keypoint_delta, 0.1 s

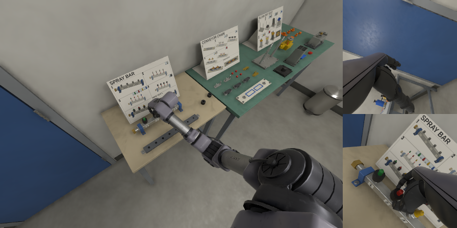R -99 717 485, 0 100 0, -76 0 65, 19, tips 15 23 124, 23 70 125, 5 43 74, -11 40 66, -27 37 59. L -500 726 -164, -66 72 -18, 66 45 -61, 96, tips 15 12 123, 26 -105 124, 5 -106 125, -16 -106 122, -40 -102 103. Base. Head -53 56. Camera 1655, 0 83 56, 100 0 0

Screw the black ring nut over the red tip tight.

R500500500486500512514500488t500509500i499492500m500500500r500500500l500500500 B500500500
